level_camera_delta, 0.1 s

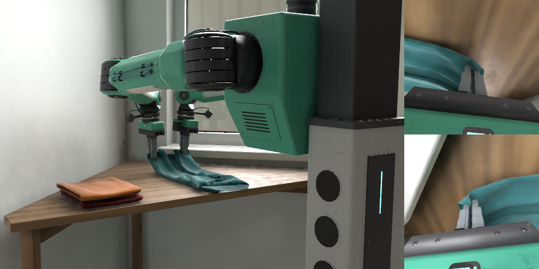R -67 281 1834, -6 100 -3, 54 0 -84, 4. L -175 281 1761, 5 100 4, -56 0 83, 4. Base. Camera 347, 0 12 99, 100 -1 0

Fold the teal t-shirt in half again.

R507474487499500500496 L508475487500500500498 B500500500
